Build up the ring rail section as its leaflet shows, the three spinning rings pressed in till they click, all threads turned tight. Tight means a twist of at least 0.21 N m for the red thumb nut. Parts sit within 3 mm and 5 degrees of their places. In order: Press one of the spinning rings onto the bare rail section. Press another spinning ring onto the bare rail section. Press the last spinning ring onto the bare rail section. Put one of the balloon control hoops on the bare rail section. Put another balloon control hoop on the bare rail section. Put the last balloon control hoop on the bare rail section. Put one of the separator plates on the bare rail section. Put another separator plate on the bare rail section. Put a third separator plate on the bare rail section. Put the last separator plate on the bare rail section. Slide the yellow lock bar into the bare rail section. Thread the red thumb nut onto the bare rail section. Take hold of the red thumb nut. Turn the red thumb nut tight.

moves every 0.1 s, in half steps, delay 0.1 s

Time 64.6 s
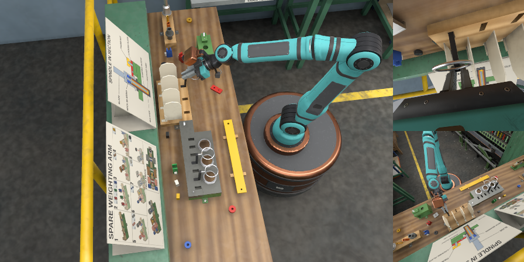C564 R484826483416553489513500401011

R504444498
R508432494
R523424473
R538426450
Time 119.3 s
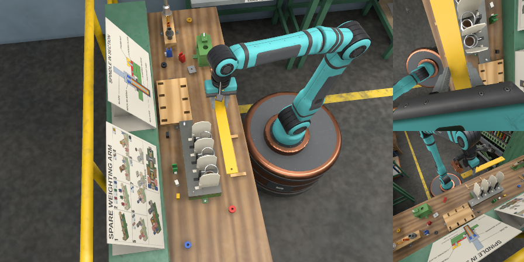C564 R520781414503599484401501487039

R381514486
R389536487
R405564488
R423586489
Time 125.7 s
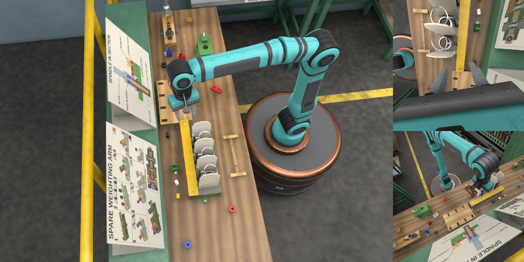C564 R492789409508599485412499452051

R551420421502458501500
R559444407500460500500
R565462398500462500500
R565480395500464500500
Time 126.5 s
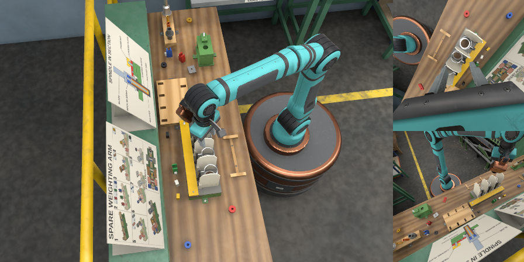C564 R513776374512599492442500418051

R567500392500468500500
R566506392500468500500
R566514394498466501500
R561532398498464501500
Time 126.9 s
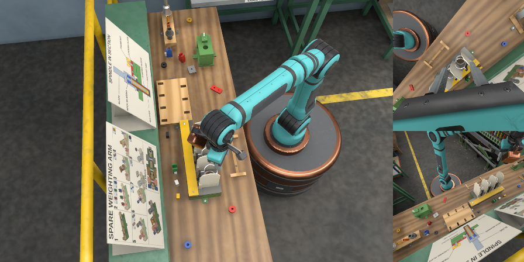C564 R525777354513599495461501408051

R557550405498460501500
R549572419501458502500
R541590436500458502500
R530606457498460502500
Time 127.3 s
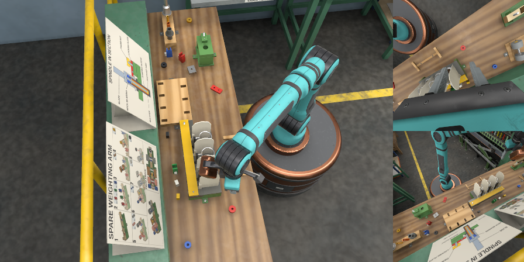C564 R535788336512599499486501401051

R520616472498464500500
R510620488498466500500
R504622496498468502500
R502622502498470502500
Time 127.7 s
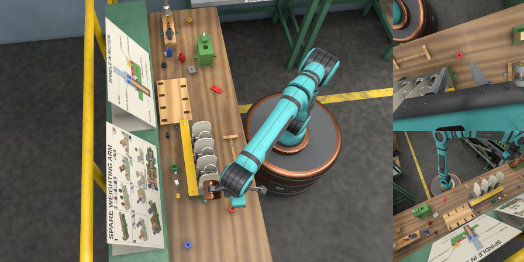C564 R538814331512599502514500401051

R501620504500472502500
R499618504500476502500
R499610504499484502500
R501586504
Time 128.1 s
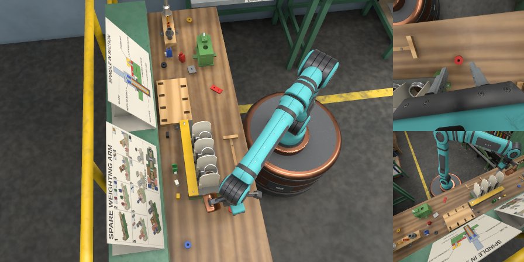C564 R539834331510599503528500404051

R501560503500498500500
R501528503
hold
R499498502
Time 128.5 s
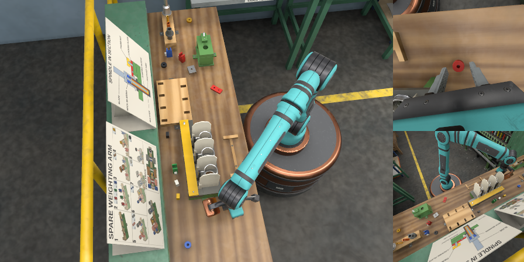C564 R539845331510599504530500405051

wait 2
R501496503
hold
R501496504
R500496506
hold
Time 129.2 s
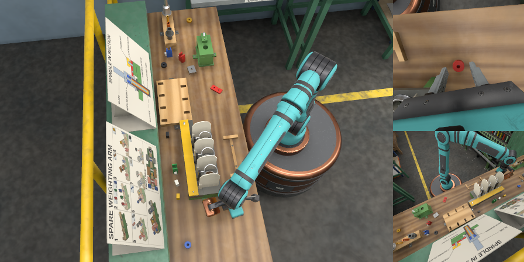C564 R538845331510599504530500405051

hold
hold
R500512500497498501500
R500524500
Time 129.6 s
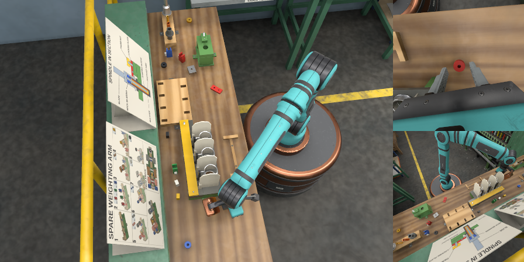C564 R538845332510599504530500405051

R500530500
R501526503
R501516503
R501508503
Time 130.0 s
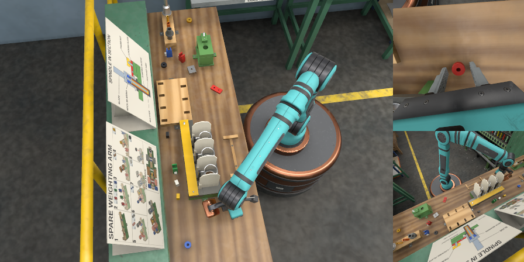C564 R538851331510599503531500405051

hold
hold
R499496502500500500473
hold
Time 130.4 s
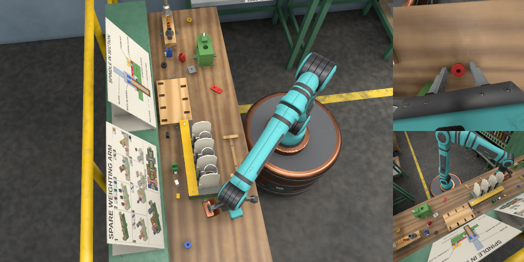C564 R538851331510599503531500405051

R499498502
hold
hold
R501498503500500500496
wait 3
R501476503
R501448503
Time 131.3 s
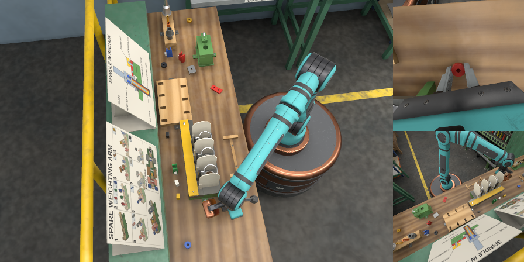C564 R538851331510599503531500405028

R501416503
R501396503
R499384502
R499378502
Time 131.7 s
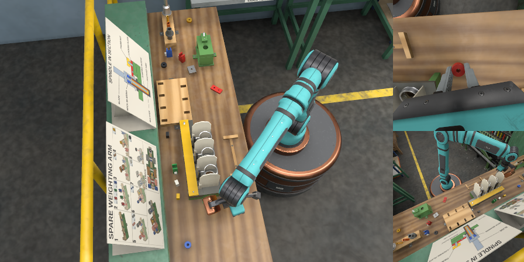C564 R538835331510600503531500405028

R499378502
R500376506
R495378513500496500500
R489380526500492500500
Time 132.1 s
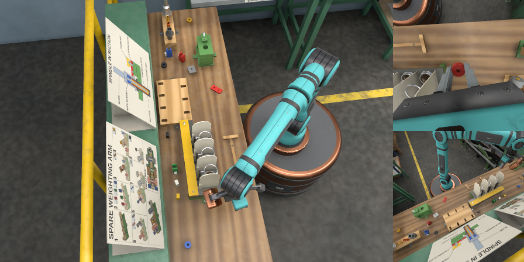C564 R538812332510599503531500405028

R479388541500486500500
R469398559500480500500
R460418579500474500500
R452436593500470500500
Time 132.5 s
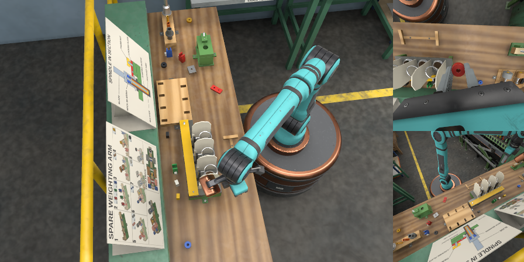C564 R534792340509600504541499409028

R446458603500466500500
R444474606500464500500
R444488609502462501500
R443496610502462501500
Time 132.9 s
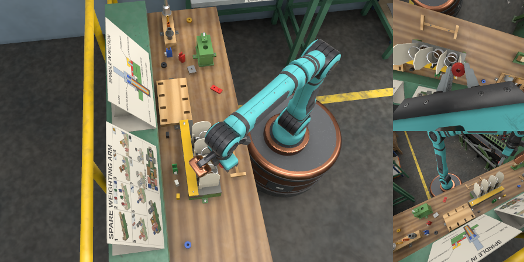C564 R522785361508600505563499422028

R443498611502462501500
R443498611501462501500
R442498608501462501500
R443498608501462502500
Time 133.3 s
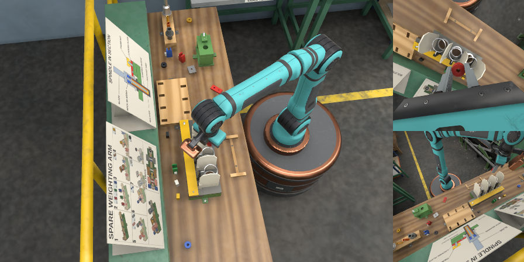C564 R512785380507600507579499438028

R443500609500462500500
R443502610500464500500
R442510608503464501500
R445520605503464501500
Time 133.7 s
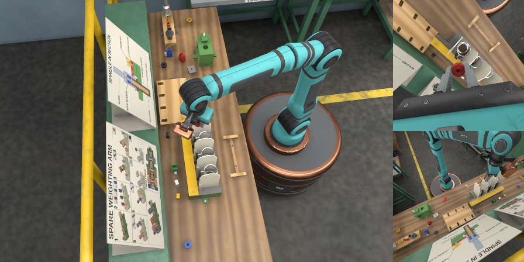C564 R501785400505600508591499459028

R448540598501464502500
R453558589501468502500
R461580574500474502500
R471596557502480502500
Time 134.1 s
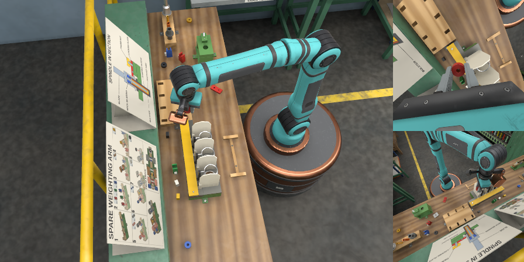C564 R491794418502600509598500481028

R482608537502486500500
R489612522500492500500
R495612511
R500604504
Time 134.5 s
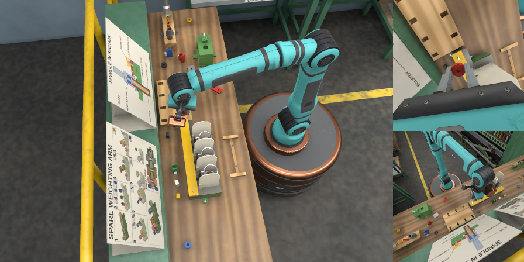C564 R487818425502599510599499489028

R504580500500500502500
R504556500
R504528500
R502510500
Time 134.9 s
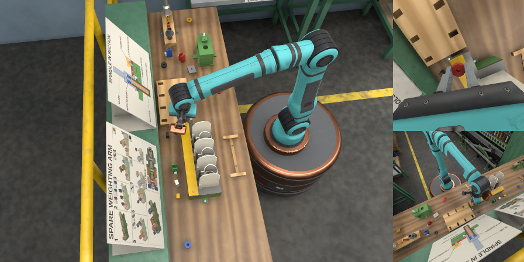C564 R487830426501599510599500489028

hold
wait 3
R502498498
hold
R502498498
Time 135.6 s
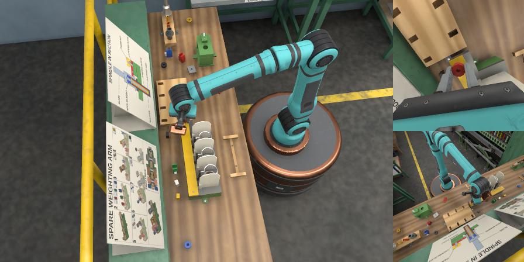C564 R487831425501599510599500489028

hold
hold
R504500500
R504504498498500500500
R504506498496500502500
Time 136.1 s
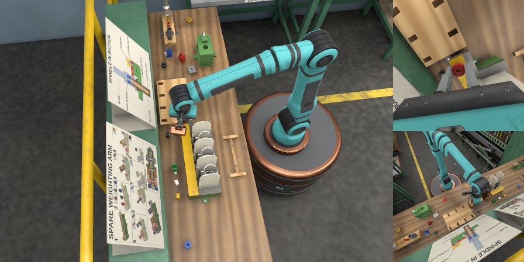C564 R487831425501599510599500489028

R502508498
R502508500
R502508500
R502510500
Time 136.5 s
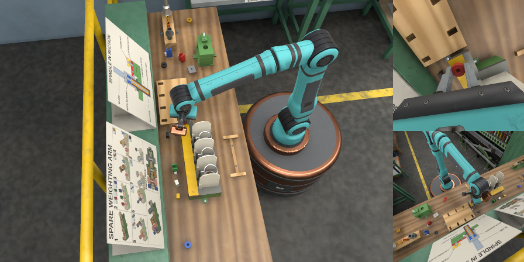C564 R487833425500600509599501489028

R502508500
R502506500
hold
hold
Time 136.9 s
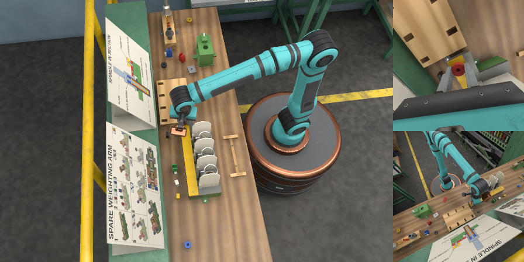C564 R487834425500600508599501489027

R502500500502544498500
R502498500502590498500
R502498500502620498500
R503498501502628499500
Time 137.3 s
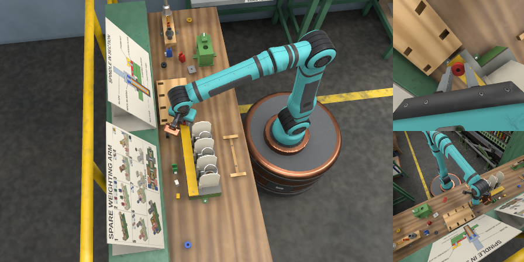C564 R487834425505600508589500455027

R503498501502628499500
R503498500501628499500
R503498499500628500500
R504498500500628500500
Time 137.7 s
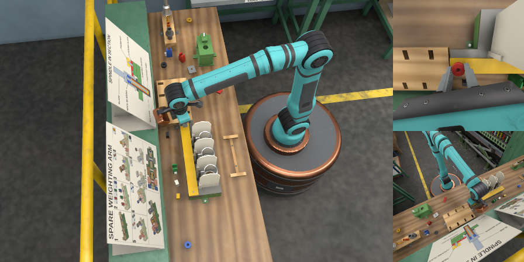C564 R487834425510599502524499403027

R504498499500628500500
R504498498500628500500
R504498499499628498500
R504498498499626498500
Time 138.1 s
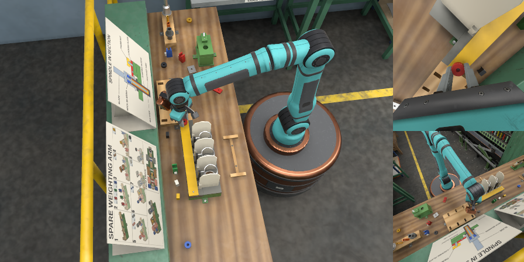C564 R487834425508599494443499418027

R503498497499624498500
R502498497501622498500
R504498497501622498500
R503498497498620499500
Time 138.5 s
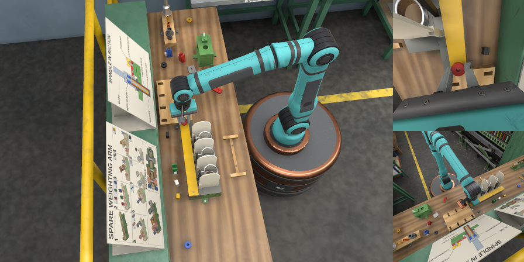C564 R487834425501599490401499486027

R502498496498620500500
R501498496498616500500
R501498497498614501500
R501498497498580501510
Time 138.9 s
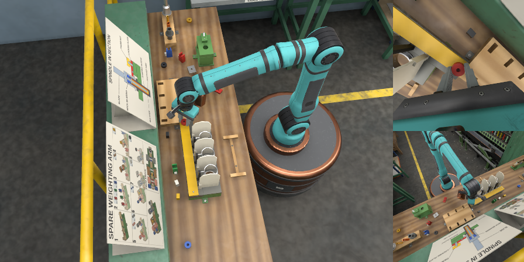C564 R487834425493599492420499560027

R500498497499502498508
R500498497499430499500
R503498500500392500500
R504496499498382501500
